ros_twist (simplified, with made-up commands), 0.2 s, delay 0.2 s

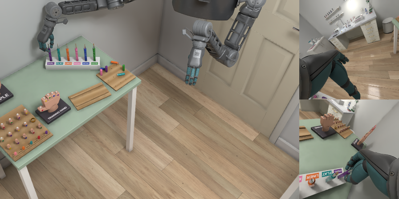R 288 -797 891, -9 4 -99, 90 -42 -10, 16, tips 15 31 124, 24 62 125, 6 62 126, -10 40 66. L 460 -3 1068, 0 0 -100, -100 0 0, 96, tips 15 12 123, 21 -106 124, 4 -106 125, -13 -107 122. Base. Camera 1718 -43 2301, -65 -7 -76, -19 98 7

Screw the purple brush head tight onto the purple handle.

right_twist: {linear: {x: 0.003, y: -0.005, z: -0.004}, angular: {x: 0.00, y: 0.00, z: -0.06}}
right_gripper: {position: 0.007}
right_thumb: {thumb_x: -0.001, thumb_y: 0.021, thumb_z: -0.001}
right_index: {index_x: 0.000, index_y: -0.025, index_z: 0.000}
right_middle: {middle_x: 0.000, middle_y: -0.030, middle_z: 0.000}
right_ring: {ring_x: 0.000, ring_y: 0.000, ring_z: 0.000}
left_twist: {linear: {x: 0.000, y: 0.000, z: 0.000}, angular: {x: 0.00, y: 0.00, z: 0.00}}
left_gripper: {position: 0.096}
left_thumb: {thumb_x: 0.000, thumb_y: 0.000, thumb_z: 0.000}
left_index: {index_x: 0.000, index_y: 0.000, index_z: 0.000}
left_middle: {middle_x: 0.000, middle_y: 0.000, middle_z: 0.000}
left_ring: {ring_x: 0.000, ring_y: 0.000, ring_z: 0.000}
cmd_vel: {linear: {x: 0.000, y: 0.000}, angular: {z: 0.00}}
